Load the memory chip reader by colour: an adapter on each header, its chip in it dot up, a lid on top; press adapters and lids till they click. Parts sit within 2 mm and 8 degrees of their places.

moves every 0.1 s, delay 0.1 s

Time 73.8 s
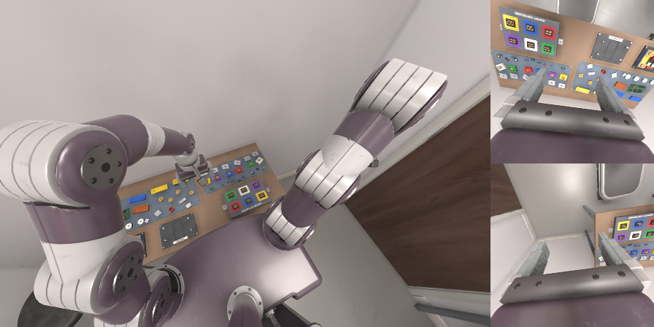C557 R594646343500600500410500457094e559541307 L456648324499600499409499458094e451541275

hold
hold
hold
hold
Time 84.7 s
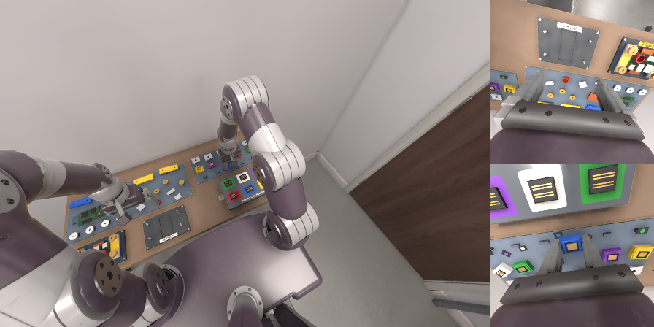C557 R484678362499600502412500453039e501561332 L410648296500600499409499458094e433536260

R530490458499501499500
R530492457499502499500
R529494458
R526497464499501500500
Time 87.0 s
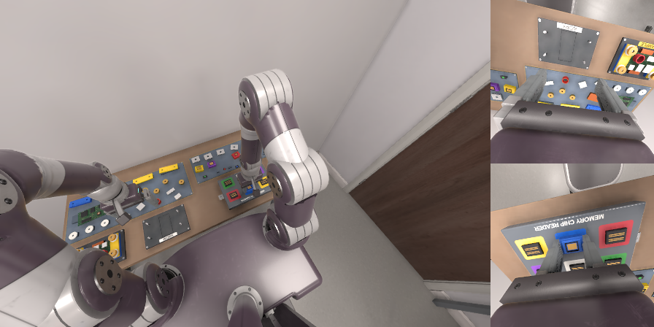C557 R505678333500600501410500457039e511552323 L410648297500600499409499458094e433536261

hold
hold
hold
R501505499
R501499499
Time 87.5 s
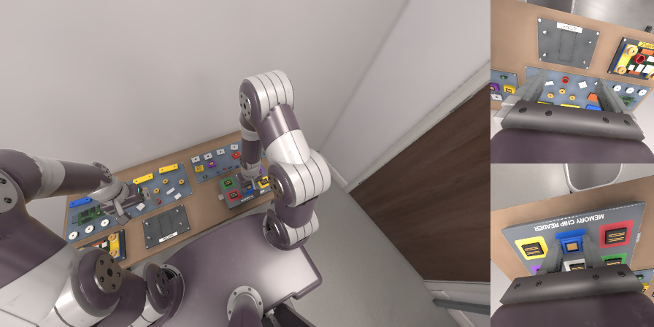C557 R505678333500600501410500457039e511552322 L410648297500600499409499458094e433536261

R501498499
hold
hold
hold
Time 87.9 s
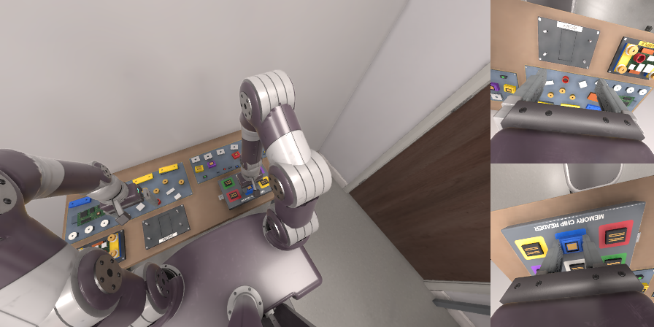C557 R505678332500600501410500457039e511552321 L410647296500600499409499458094e433536260

R501498499500500500511
hold
hold
R500499499
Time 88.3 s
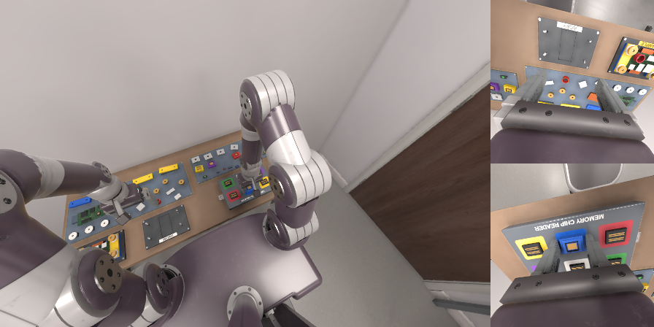C557 R506678332500600501410500457050e511552321 L410647296500600499409499458094e433536260

hold
hold
hold
R500493502
R498486506
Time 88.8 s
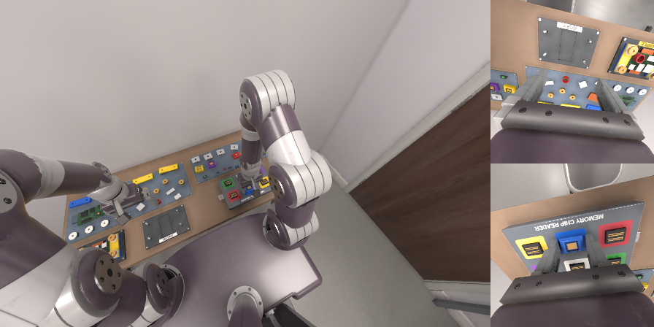C557 R505678332500600501410500457050e511552320 L410647296500600499409499458094e433536260

R495485516500499500500
R491487527500498500500
R487491539500497500500
R485496547500496500500
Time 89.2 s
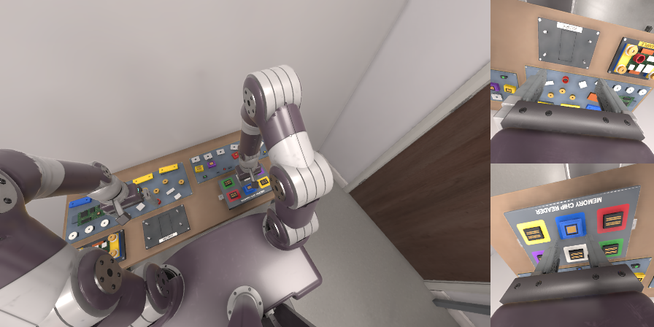C557 R503672340500600500410500456050e513549319 L410647297500600499409499458094e433536261

R484500550500496500500
R484503549501496500500
R484506549501496500500
R485508547501496500500
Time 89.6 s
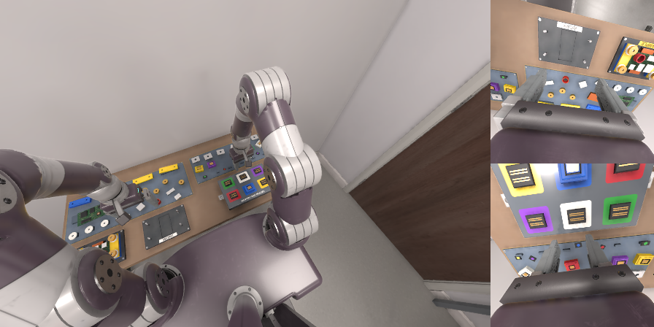C557 R496672361500600500413500450050e510555328 L410647296500600499409499458094e433536260

R487509540501497500500
R490509532501498500500
R493509521
R496508511501499501500
